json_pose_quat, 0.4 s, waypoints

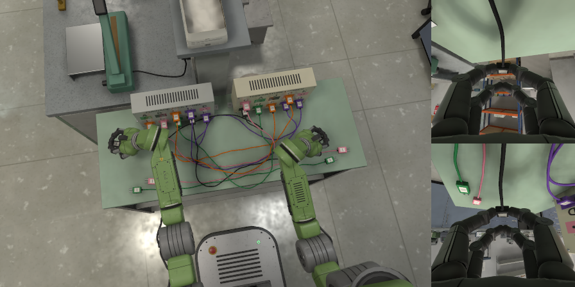R 515 -331 944, 28 -68 -68, 92 38 0, 17, tips 18 -17 146, 18 15 146, -18 4 147, -18 -5 147. L 618 397 939, 25 68 -69, -94 34 0, 18, tips 19 16 146, 18 -17 146, -18 -5 146, -18 5 146. Base. Camera 280 91 2014, 25 -4 -97, -17 -99 0
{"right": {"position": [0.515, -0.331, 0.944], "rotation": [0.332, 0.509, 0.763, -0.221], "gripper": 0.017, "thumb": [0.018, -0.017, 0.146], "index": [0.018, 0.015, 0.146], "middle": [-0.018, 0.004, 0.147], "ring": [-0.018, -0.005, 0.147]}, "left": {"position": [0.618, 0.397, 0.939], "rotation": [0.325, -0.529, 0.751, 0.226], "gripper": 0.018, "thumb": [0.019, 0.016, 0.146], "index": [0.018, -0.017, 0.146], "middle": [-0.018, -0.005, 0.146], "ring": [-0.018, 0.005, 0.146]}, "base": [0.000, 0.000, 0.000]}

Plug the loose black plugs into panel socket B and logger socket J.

{"right": {"position": [0.550, -0.294, 0.983], "rotation": [0.359, 0.396, 0.827, -0.172], "gripper": 0.002, "thumb": [0.018, 0.007, 0.134], "index": [0.018, -0.018, 0.127], "middle": [-0.018, -0.031, 0.122], "ring": [-0.018, 0.030, 0.123]}, "left": {"position": [0.617, 0.347, 0.979], "rotation": [0.357, -0.412, 0.820, 0.177], "gripper": 0.002, "thumb": [0.019, -0.008, 0.134], "index": [0.018, 0.017, 0.127], "middle": [-0.018, 0.026, 0.125], "ring": [-0.018, -0.026, 0.125]}}
